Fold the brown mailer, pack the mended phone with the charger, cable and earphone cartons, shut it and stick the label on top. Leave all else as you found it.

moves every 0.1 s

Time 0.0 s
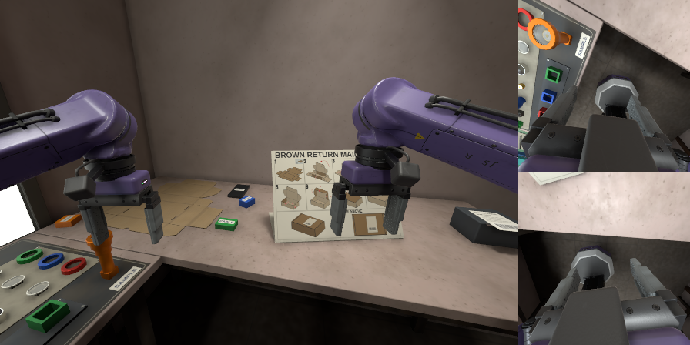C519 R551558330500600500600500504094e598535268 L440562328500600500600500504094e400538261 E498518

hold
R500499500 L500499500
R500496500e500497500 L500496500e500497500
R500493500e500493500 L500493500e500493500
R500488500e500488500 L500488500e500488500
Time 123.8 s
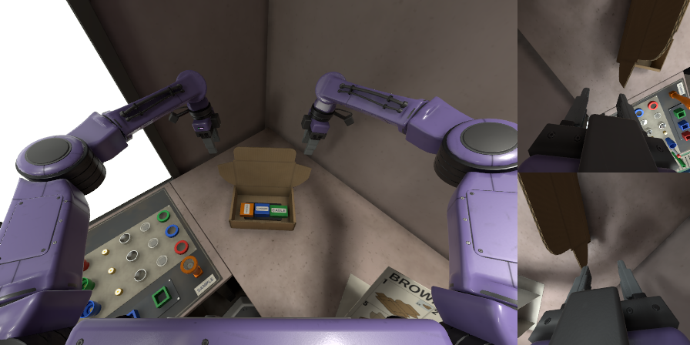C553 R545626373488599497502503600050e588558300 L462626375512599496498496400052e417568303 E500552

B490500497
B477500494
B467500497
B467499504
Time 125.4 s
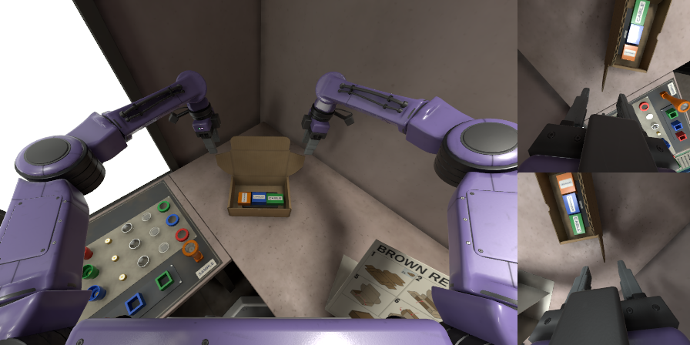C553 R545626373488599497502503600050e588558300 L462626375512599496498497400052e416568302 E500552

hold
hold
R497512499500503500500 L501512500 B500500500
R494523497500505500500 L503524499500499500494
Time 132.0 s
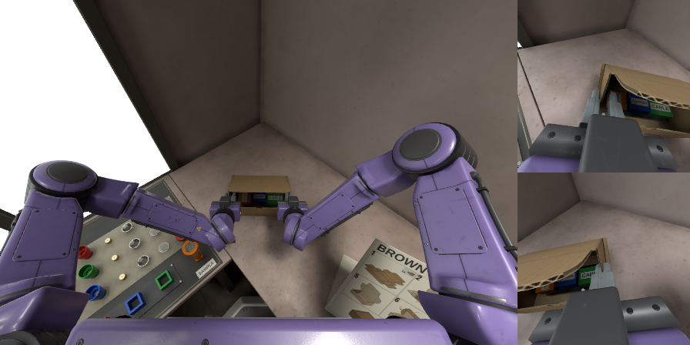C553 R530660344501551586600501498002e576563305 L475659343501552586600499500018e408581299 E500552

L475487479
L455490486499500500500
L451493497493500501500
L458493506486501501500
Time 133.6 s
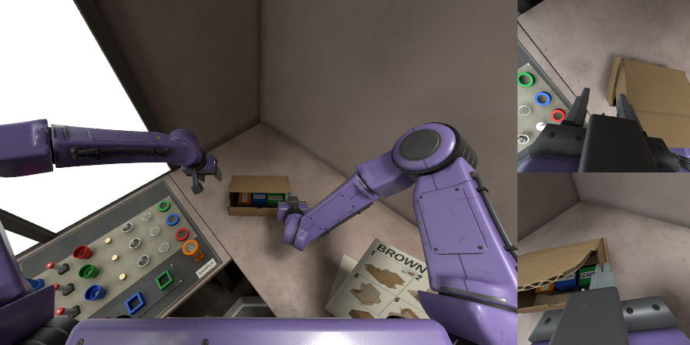C553 R530660344501551586600501498002e576563305 L461641351514596524599486498066e399548287 E500552

L540502513482504482500
L542508510484504481519
L541514507487504479500e508541519
L540520504490503478504e503545514
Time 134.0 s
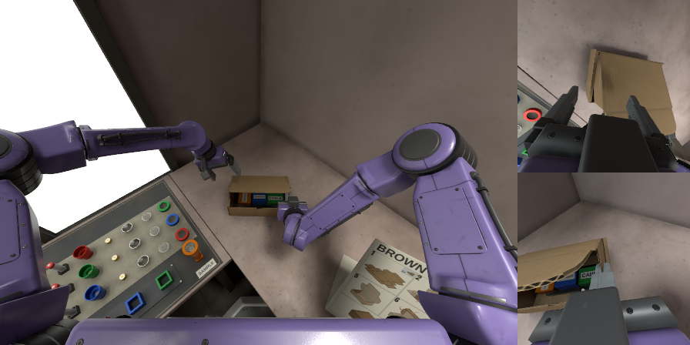C553 R530660344501551586600501498002e576563305 L473643354531595508595469498090e403557294 E500552

L537526500492502477500e500548510
L533531497494502478500
L524535494496501483500
L513537492
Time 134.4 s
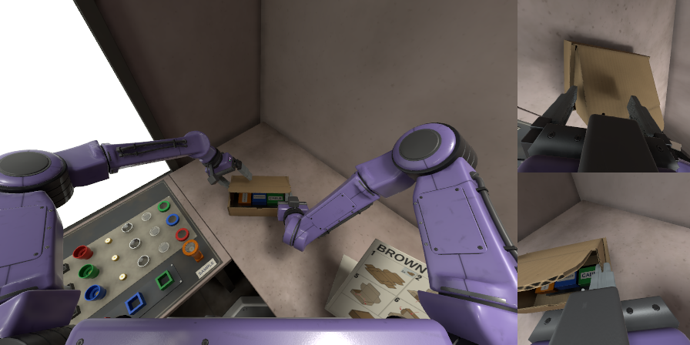C553 R530661344501551586600501498002e576563305 L484653354553584499584447499094e404571297 E500552

L505528493
L501517496
hold
hold
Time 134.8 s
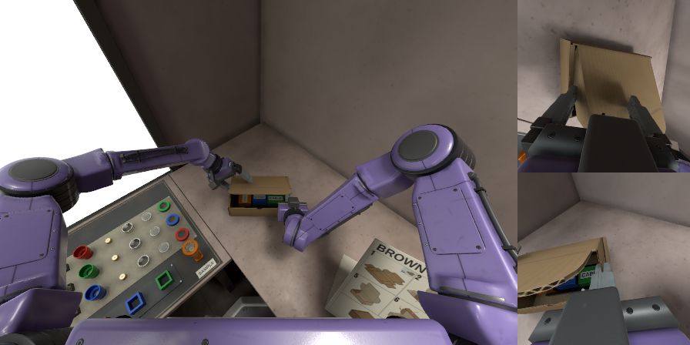C553 R530661344501551586600502498002e576564305 L485657354557582500582443500094e403576297 E500552

hold
L500508496
R499498501499500500516
hold
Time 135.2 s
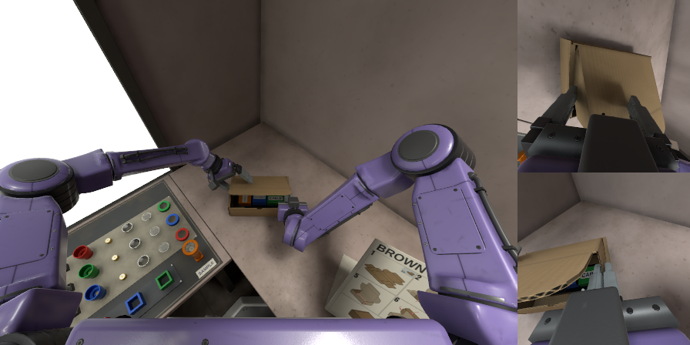C553 R530661344501551586600502498007e576564305 L485657353557582500582443500094e403576297 E500552

hold
R500500500
L500503498
R500499498e503500500 L500510498
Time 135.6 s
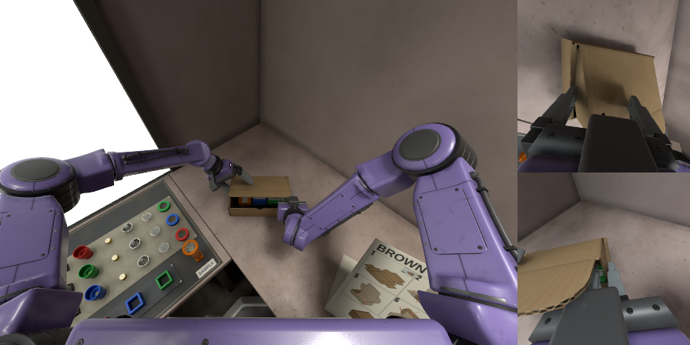C553 R530661344501551586600502498018e576563305 L485658353556583500583444500094e403576297 E500552

R501496494e510505498 L500516498
R502491485e523508496 L500517498
R506487478e538514492 L500514497
R525487479e558514483 L500513497
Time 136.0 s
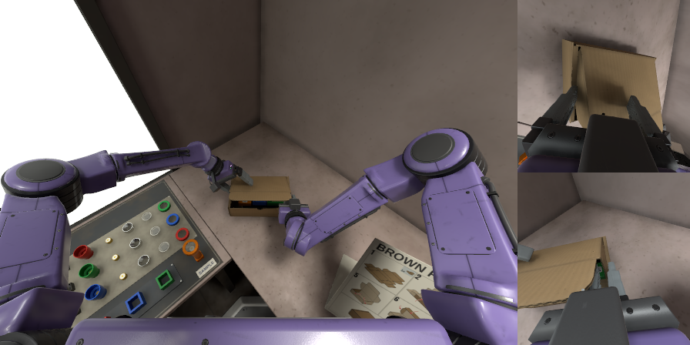C553 R531658340501551586600501498018e582566305 L485660354556583500583444499092e404577298 E500552

R544490485498500500500e571509472
R550489496492500500500e566487466
R543484503484500499500e551464464
R529479506478499499500
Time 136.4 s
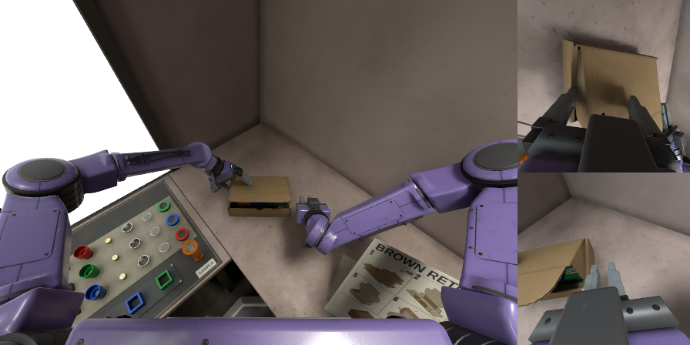C553 R545654338502559580600500498018e601564296 L484661354555584500583445499093e404577298 E500552

R519476505475499499503
R511476503473499500500
R506476500473500501505
R502475498473500501500
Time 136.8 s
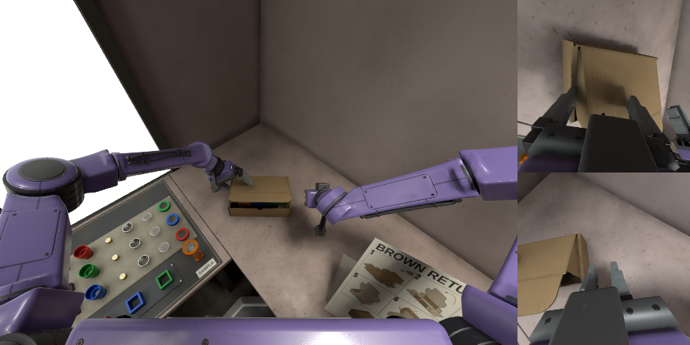C553 R549647338502579561600499499026e606547286 L485661354555584500584445499092e404577298 E500552

R498474496473500501504
R495473496473501501500
R493474495473501501504e488475490
R491476494473501501500
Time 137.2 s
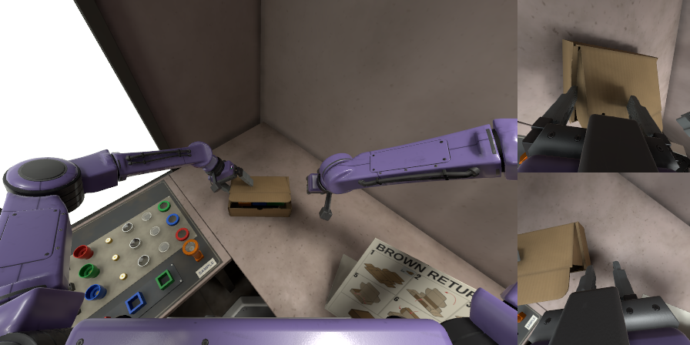C553 R549638337502593536600499498034e602535281 L485661354555584500584445499092e405577298 E500552

R488477493473500501504
R483478492472500501500
R477478491472499501509
R467480489472499501500e477505521
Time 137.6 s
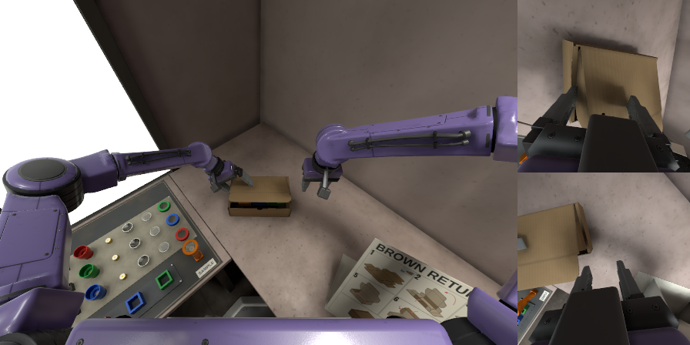C553 R544631334501600508600499498047e599534283 L485661354555584500584445499092e404577298 E500552

R457482488472500502514e469507525
R450485487473500501500e461510529
R445487487473500501513
R443490487473500501500
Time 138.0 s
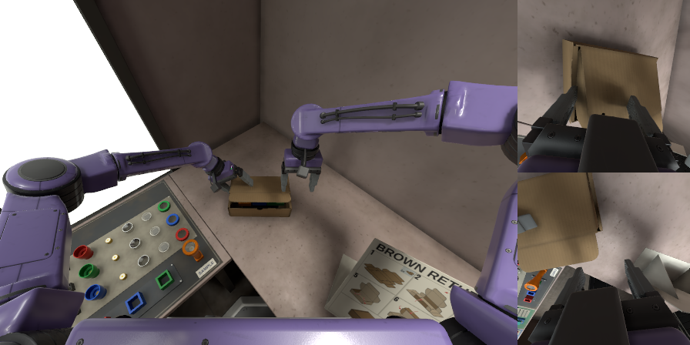C553 R531627330501598482600499498074e588536291 L485661354555584500584445499092e404577298 E500552

R442493487473500502514
R443500488473500502500
R445507489473500501506e447538527
R450517492475500501500
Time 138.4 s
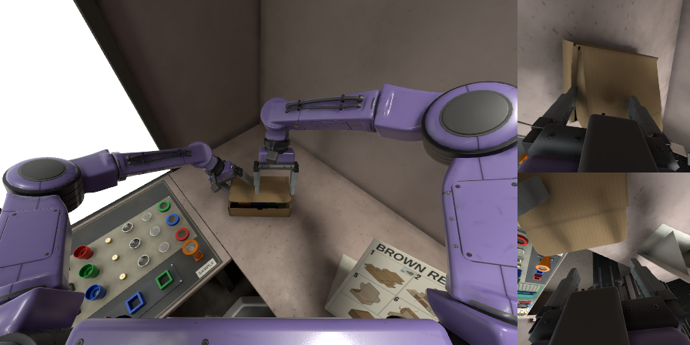C553 R512626326500587451600500498094e571544300 L485661354555584500584445499092e405577298 E500552

R456522494478500501500
R470519496485500501500
R483512498491500501500
hold
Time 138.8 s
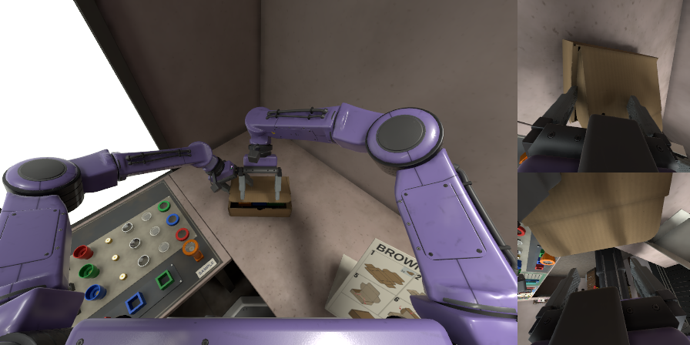C553 R503631324499578438600500499094e559556305 L485660353555584500584445499092e405577298 E500552

hold
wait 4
R500501503
R500501504
hold
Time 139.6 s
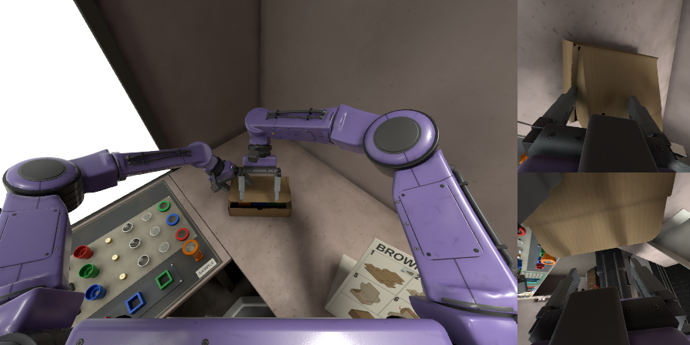C553 R502632324499578437600500499094e558557305 L485661354555584500584445499092e404577298 E500552

hold
hold
R499513500
R499526498
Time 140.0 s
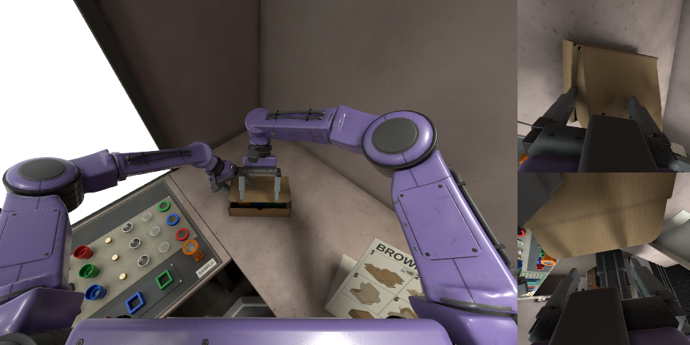C553 R502633324499578437600500498094e558557305 L485661354555584500584445499092e404577298 E500552

R500535495498500500500
R500536494497500500500
R500535491499500500500
R500534491503500500500e503510502
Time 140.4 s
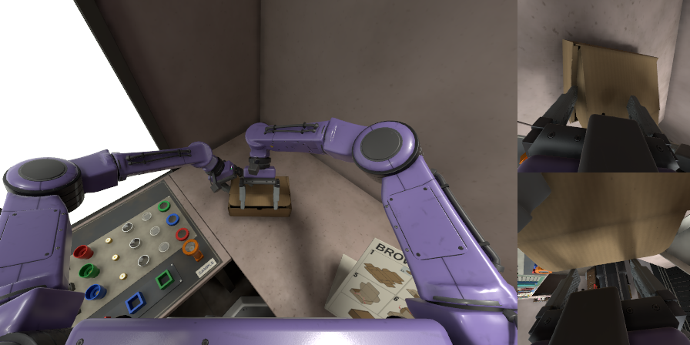C553 R502644322499576435600500499094e557563307 L485661354555584500584445499092e404577299 E500552

R500529495507500500500e506505502
R500523502510500500500
R500526509514500499500
R500533516519501499500
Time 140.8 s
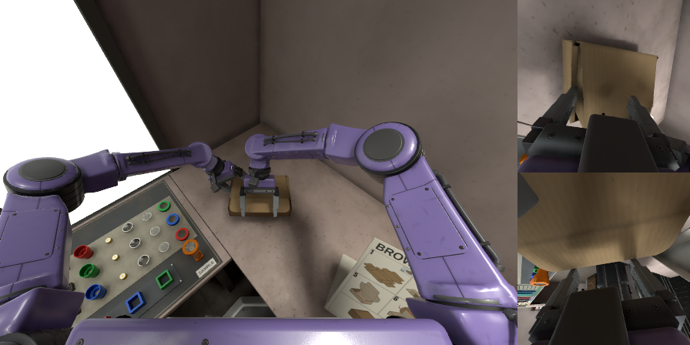C553 R502652320499582443600500499094e558564307 L485661354555584500584445499093e404577299 E500552

R500537527523501499500
R499535538526501500500
R498529543527502500500
R500523538527502500500
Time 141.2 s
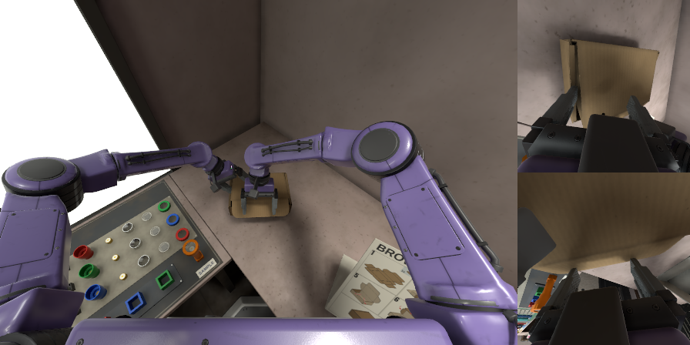C553 R502663329500594466600500500094e557563306 L485661354554584501584446498092e405577298 E500552

R501515530527501500500
R502510526526501500500e494477494
R501510525524502499500e491481494 L502511494497501500500
R501512522521502499500 L503512496497501503500
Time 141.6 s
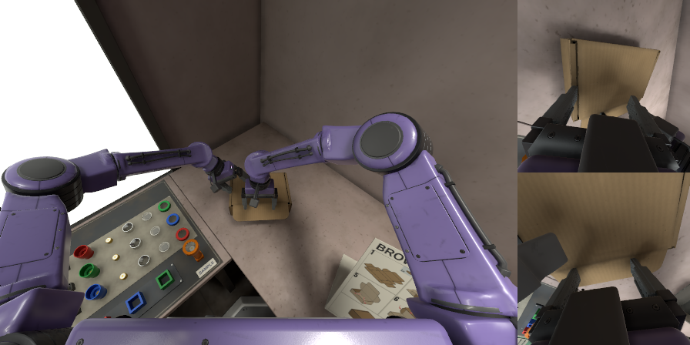C553 R502666336500600491600500500094e555557305 L484661354553584501584447498092e405577299 E500552

R502506512518502499500 L505514496497501509500
R505498504514502500500 L506517496497500516500
R512494490509502500500 L506519497498500521500
R520490479 L505518497498499524500e542482515
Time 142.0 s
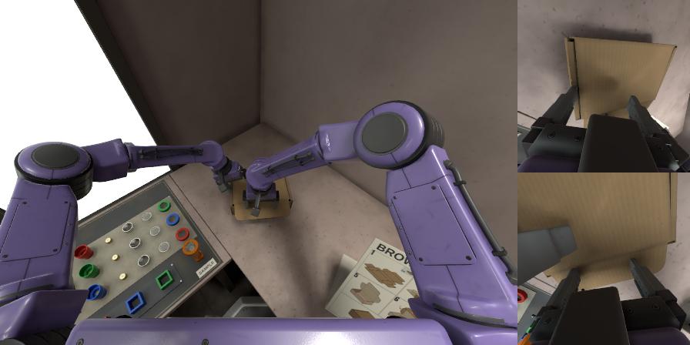C553 R504666335499600506600501499094e553550302 L486663353537593501593463498093e412571301 E500552

R533487474 L504517497499499525500e547485514
R544484477 L502516497499500524500
R555481484 L501515497499500523500
R561478490e546472485 L500514497499500521500
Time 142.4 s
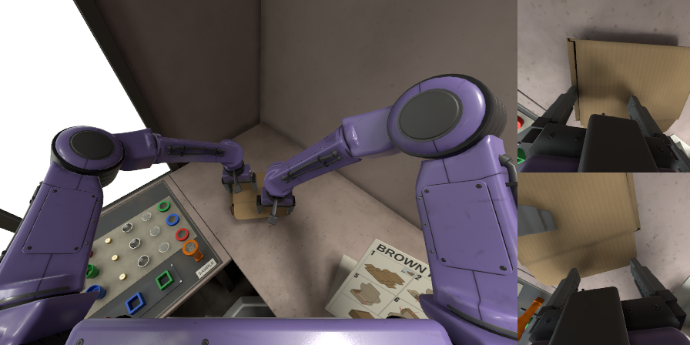C553 R518661328499600507600501499094e558539297 L486666353510599500599490498094e427566305 E500552

R565477493e553475483 L500512497499499518500
R563478496e554480482 L499511498500499514500
R546484497e540487485 L499508498500499509500
R526492499
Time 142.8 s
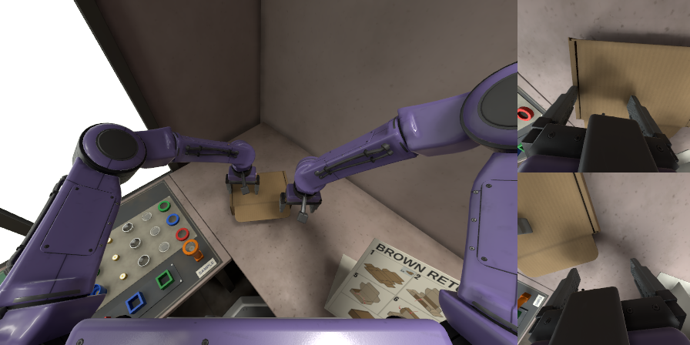C553 R535654327499600507600501498094e574532293 L486667353497600501600503498093e437565307 E500552

hold
L498510499
hold
hold
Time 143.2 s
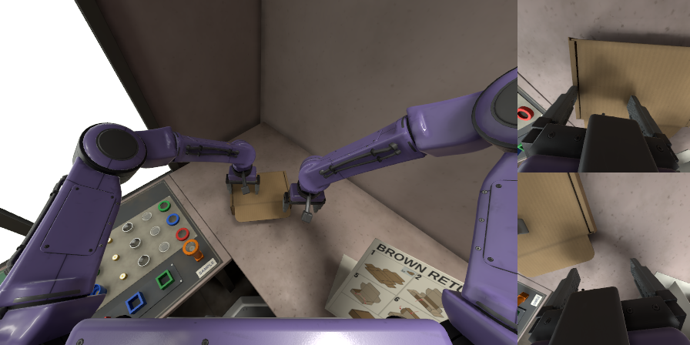C553 R537654327500600507600500498094e577532292 L487667353497600500600503499093e437565307 E500552

hold
hold
R501501502
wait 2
R494491498493499499500 L499507499500499497500
R486482494486498499500 L499504500500498490500
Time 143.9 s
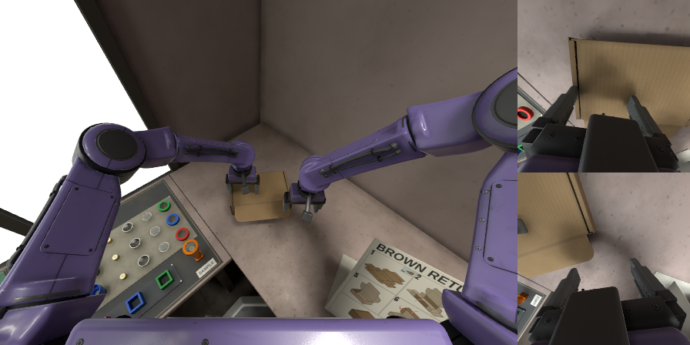C553 R538653327500600506600500498094e577532292 L487667353498600500600502499093e437565307 E500552

R478474491480497499500 L499501500500497484500
R475471490478496500500 L499498501500496481500
R474472492477496500500 L499498501500495478500
R473473495477496500500 L498498502500495477500e454516491
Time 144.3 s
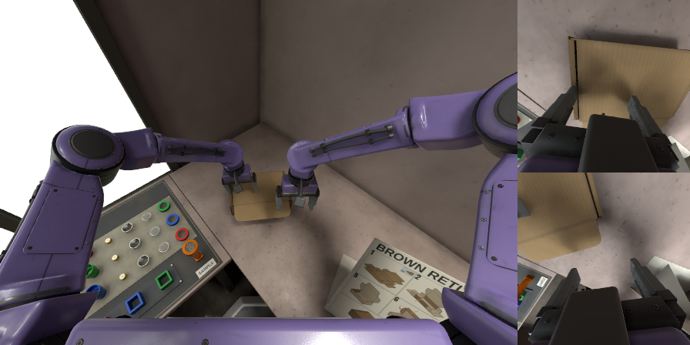C553 R530645324501599484600499502094e578535293 L486665353517599501599483502094e426565305 E500552

R474477500476496500500 L498499502501495476500
R474479504476497500500e479524518 L497499502501496475500
R474482508476497499500e474529519 L496500501501496475500
R474484511477497499500 L496501501501496475500
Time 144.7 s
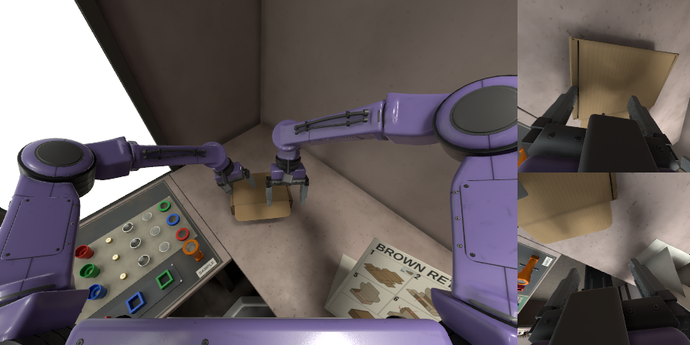C553 R522637324503592460600499506094e573542299 L486663354540592504592460506093e412570302 E500552

R475487516477497499500 L496501501501495475500
R475489518477497499500 L495501501501495474500
R475491520478497498500 L494501501501496474500
R477493520480497499500 L494502500502496476500
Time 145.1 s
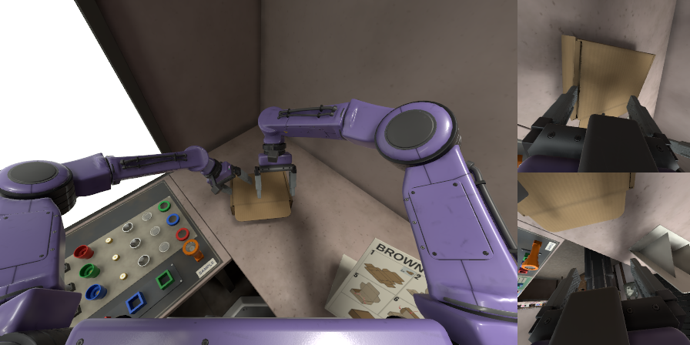C553 R514633329506579438600500509094e560554305 L484660354561579507578439509093e400578296 E500552

R484497515486498499500 L496504500502497482500
hold
R498501505
hold
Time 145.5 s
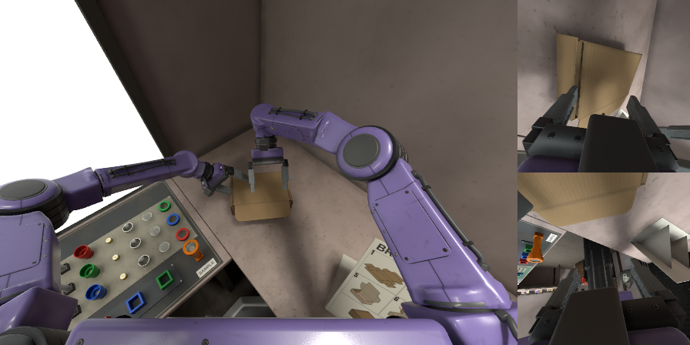C553 R510632332507571430599500510094e551565306 L483659355571569510569428510092e395584291 E500552

hold
hold
hold
Re507505501
Re511510503
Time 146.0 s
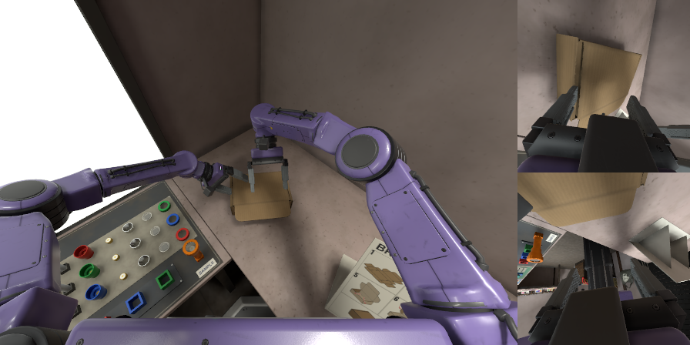C553 R510632332507571430599500510094e551565306 L483659355572569510568428510092e395584291 E500552

Re515514503
Re515516503
Re513517503
R502507499507498498500e523508502
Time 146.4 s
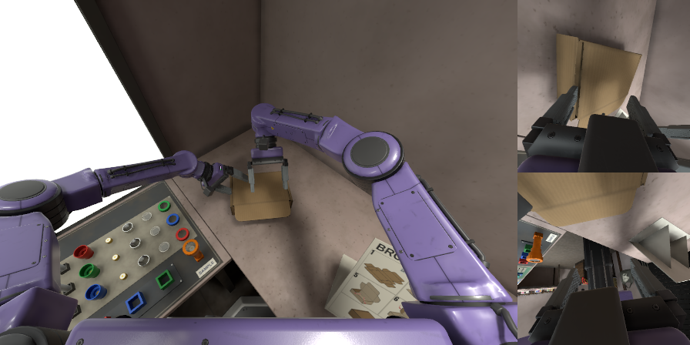C553 R510632332508571430599500511094e555570307 L482659355572569510568428510092e395584291 E500552

R504515494519496495500e536494501
R505523489532493492500e543481499
R506526487541491491500e543474496
R506528487546490491500e534471494
